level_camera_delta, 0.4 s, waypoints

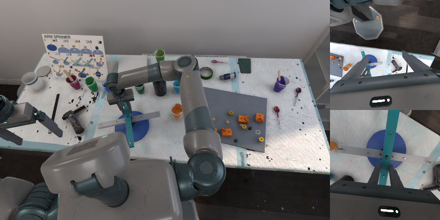R -283 978 586, 0 100 0, -98 0 -19, 30. L -473 614 277, 0 100 0, -98 0 -18, 128. Base. Camera 1098, -6 86 51, 100 7 0

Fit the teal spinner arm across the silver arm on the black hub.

R500512500500500500470 L500500500500500500500 B500500500
